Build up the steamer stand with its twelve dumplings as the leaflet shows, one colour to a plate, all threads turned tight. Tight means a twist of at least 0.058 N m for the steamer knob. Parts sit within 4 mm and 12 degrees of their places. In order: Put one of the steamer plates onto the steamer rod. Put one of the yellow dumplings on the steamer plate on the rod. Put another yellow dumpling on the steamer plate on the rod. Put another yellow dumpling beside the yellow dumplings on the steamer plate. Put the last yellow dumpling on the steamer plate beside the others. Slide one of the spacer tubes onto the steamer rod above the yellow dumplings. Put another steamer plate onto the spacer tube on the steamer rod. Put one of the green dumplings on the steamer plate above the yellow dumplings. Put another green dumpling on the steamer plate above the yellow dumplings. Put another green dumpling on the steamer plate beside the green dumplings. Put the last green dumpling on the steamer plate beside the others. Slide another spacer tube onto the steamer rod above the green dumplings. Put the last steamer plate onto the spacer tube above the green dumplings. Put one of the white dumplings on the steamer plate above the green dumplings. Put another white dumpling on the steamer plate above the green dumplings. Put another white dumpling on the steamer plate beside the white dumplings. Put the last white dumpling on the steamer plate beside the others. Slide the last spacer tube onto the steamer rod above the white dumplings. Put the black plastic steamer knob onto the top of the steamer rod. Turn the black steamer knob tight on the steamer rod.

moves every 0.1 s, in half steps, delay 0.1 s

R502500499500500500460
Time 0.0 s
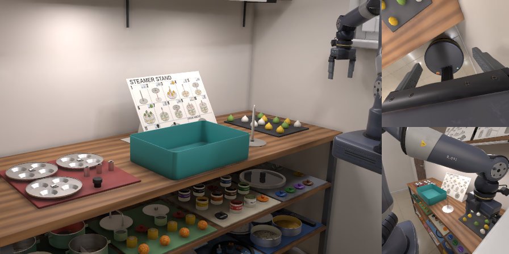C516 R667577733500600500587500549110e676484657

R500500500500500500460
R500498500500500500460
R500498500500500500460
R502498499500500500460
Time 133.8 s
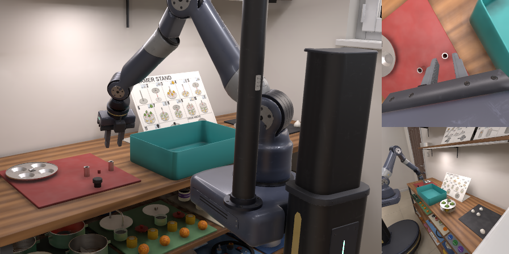C516 R437621603483592536590500544031e497502556

R493542509
R497520504
hold
hold
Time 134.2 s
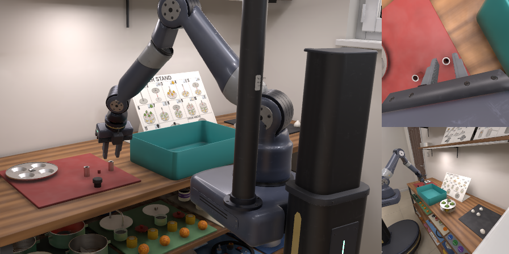C516 R435630604482591537590500544031e490509559

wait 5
R502498498
hold
hold
hold
R500516498
R499532496
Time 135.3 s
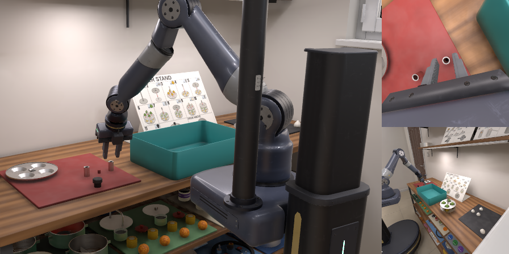C516 R435630604482591537590500544031e491508559

R501534496
R502524498
R502514500
R502508500
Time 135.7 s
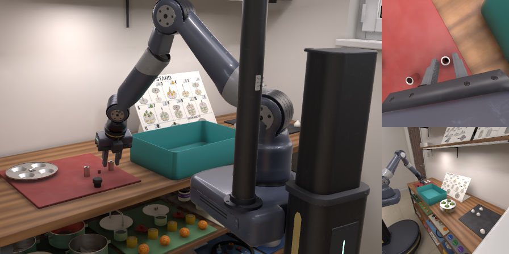C516 R435637603482591537590500544031e487513561

hold
hold
hold
R502498500500500500469
hold
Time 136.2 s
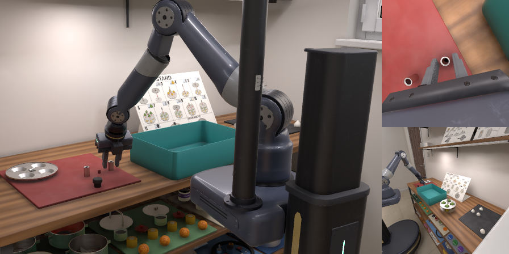C516 R435638603482591537590500544031e486513561

hold
hold
hold
hold
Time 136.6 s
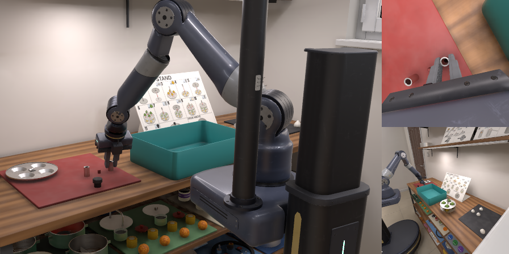C516 R435638603482591536590500544016e486514561

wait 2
R502472498
R506444501
R519424507
R536414518
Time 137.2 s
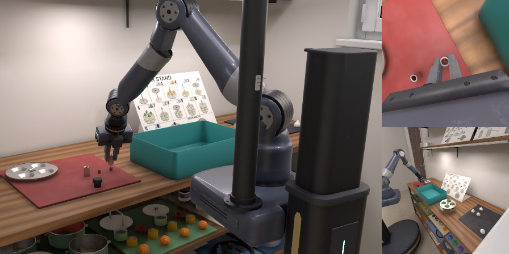C516 R435630604482591537590500544016e489510560

R554418529
R567428537500502500500
R576436544
R580444545
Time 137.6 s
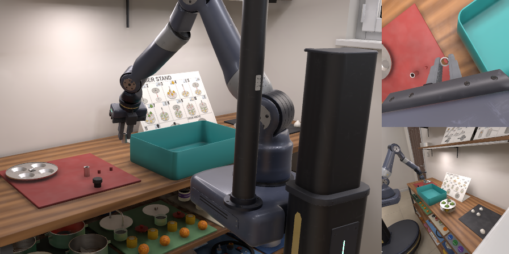C516 R448613611482591537590500544016e503498558

R584450547
R585456552
R587460554500502500500
R585464554
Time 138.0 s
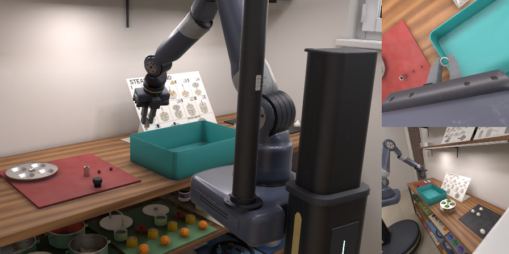C516 R464604620482591537590500544016e518491557

R587468554
R588472556
R586476556500502498500
R586476556
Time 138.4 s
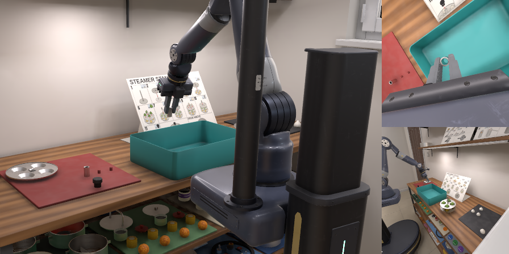C516 R485596633482591537590501543016e529488558

R588478558502502500500
R588482560
R588486560
R588488562500502498500
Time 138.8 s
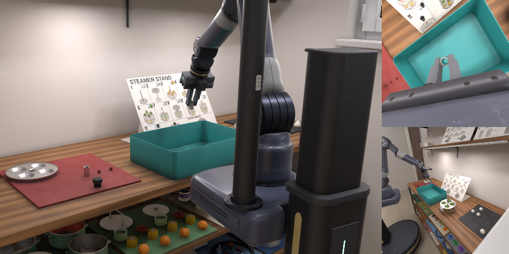C516 R504592646482591537591500542016e536487561

R586490562
R584492560
R586494560
R585496564502502500500
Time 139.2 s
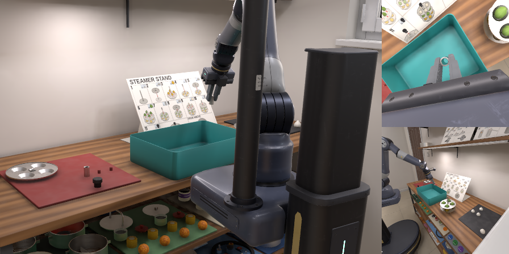C516 R523590660483591537591500541016e542490568

R585498566
R585500564
R585504564
R583506563500502500500
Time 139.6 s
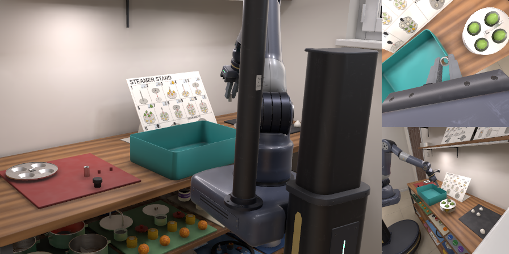C516 R541590675483591537591500541016e549495578

R583508565
R581508565
R574510558
R567510551502502498500
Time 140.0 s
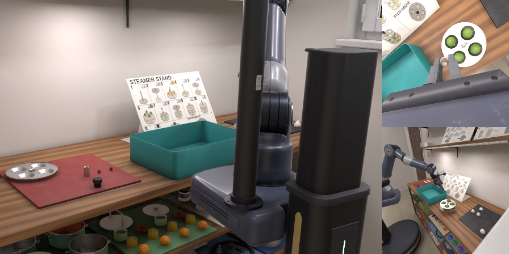C516 R559592689483591537592501540016e557504589

R552508540
R535506526
R518502513
hold
